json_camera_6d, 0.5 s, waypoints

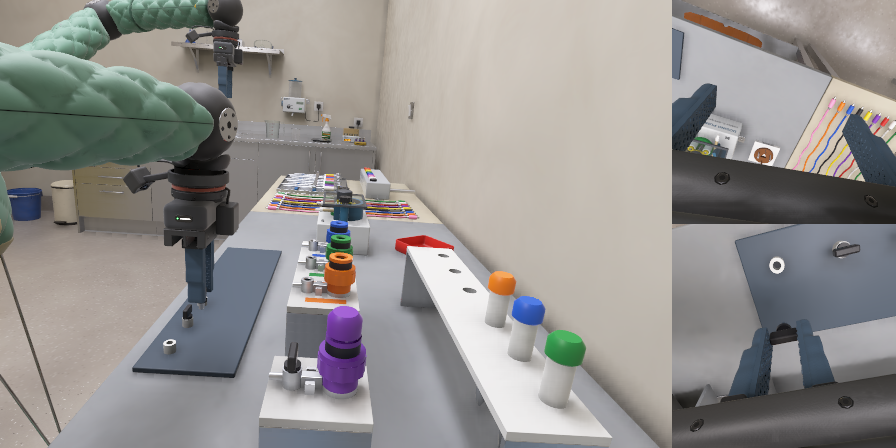R -175 82 530, -7 96 26, -1 -26 96, 23. L -300 -357 1114, -7 96 26, -13 -27 95, 110. Base. Camera 335, 7 -96 -26
{"right": {"position": [-0.175, 0.082, 0.530], "rotation": [-0.997, -0.066, -0.029, -0.010, -0.262, 0.965], "gripper": 0.023}, "left": {"position": [-0.300, -0.357, 1.114], "rotation": [-0.989, -0.032, -0.148, -0.134, -0.269, 0.954], "gripper": 0.110}, "base": [0.000, 0.000, 0.000]}

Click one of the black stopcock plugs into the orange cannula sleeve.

{"right": {"position": [-0.070, 0.031, 0.509], "rotation": [-0.998, -0.064, -0.028, -0.010, -0.260, 0.965], "gripper": 0.000}, "left": {"position": [-0.300, -0.357, 1.114], "rotation": [-0.988, -0.033, -0.148, -0.134, -0.268, 0.954], "gripper": 0.110}, "base": [0.000, 0.000, 0.000]}
